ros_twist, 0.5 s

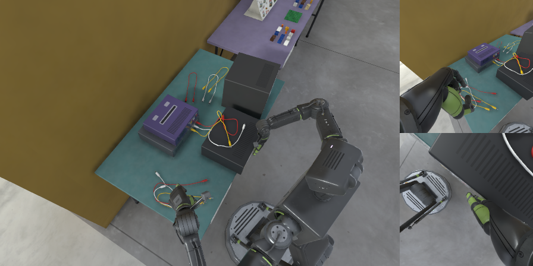R 299 -223 109, -76 -20 -62, 60 16 -78, 28, tips 55 104 75, 26 142 99, 4 152 104, -17 143 101, -40 122 85. L 373 333 421, 1 -42 -91, -100 0 -1, 11, tips 18 -28 106, 17 -66 108, 7 -43 74, -10 -40 66, -21 -40 59. Base. Camera 138 497 1391, 37 -36 -86, -70 -71 0

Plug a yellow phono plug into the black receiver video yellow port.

right_twist: {linear: {x: 0.011, y: 0.003, z: 0.000}, angular: {x: 0.00, y: 0.00, z: 0.00}}
right_gripper: {position: 0.031}
right_thumb: {thumb_x: 0.000, thumb_y: 0.000, thumb_z: 0.000}
right_index: {index_x: 0.000, index_y: 0.000, index_z: 0.000}
right_middle: {middle_x: 0.000, middle_y: -0.004, middle_z: -0.001}
right_ring: {ring_x: 0.000, ring_y: 0.000, ring_z: 0.000}
right_little: {little_x: 0.000, little_y: 0.000, little_z: 0.000}
left_twist: {linear: {x: 0.000, y: 0.000, z: 0.000}, angular: {x: 0.00, y: 0.00, z: 0.00}}
left_gripper: {position: 0.011}
left_thumb: {thumb_x: 0.000, thumb_y: 0.000, thumb_z: 0.000}
left_index: {index_x: 0.000, index_y: 0.000, index_z: 0.000}
left_middle: {middle_x: 0.000, middle_y: 0.000, middle_z: 0.000}
left_ring: {ring_x: 0.000, ring_y: 0.000, ring_z: 0.000}
left_little: {little_x: 0.000, little_y: 0.000, little_z: 0.000}
cmd_vel: {linear: {x: 0.000, y: 0.000}, angular: {z: 0.000}}
